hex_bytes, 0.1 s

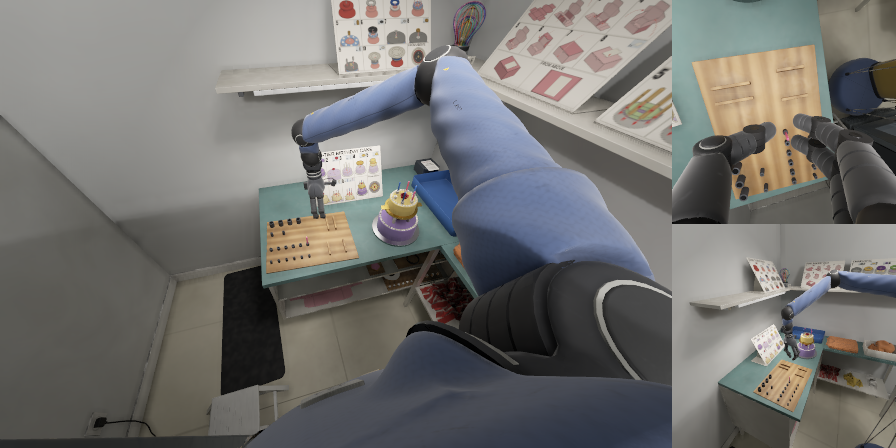R -71 698 726, 9 99 -12, -3 -12 -99, 20, tips 0 -22 177, 15 21 178, -15 20 178. Base. Camera 909, 0 73 68, 100 0 0

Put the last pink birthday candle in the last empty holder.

7078438D8808802807DF6800800800800800800800800800800800800
